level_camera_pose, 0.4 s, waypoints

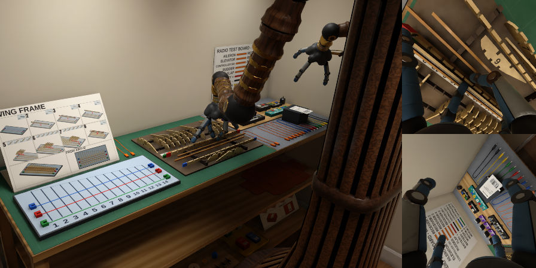R 609 391 1829, -2 77 64, -75 41 -51, 195, tips 0 -110 179, 109 0 179, 0 109 179, -109 0 179. L 109 679 1525, 0 100 0, 66 0 -75, 13, tips 0 16 179, 146 0 158, 0 -16 179, -146 0 157. Base. Camera 1483, 2 40 92, 100 -5 0
R652598707498577564425541449195t500500500i500500500m500500500r500500500 L527670631500600500566500425013t500500500i500500500m500500500r500500500 B500500500

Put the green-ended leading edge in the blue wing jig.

L527671631500600500566500425010t500497500m500503500
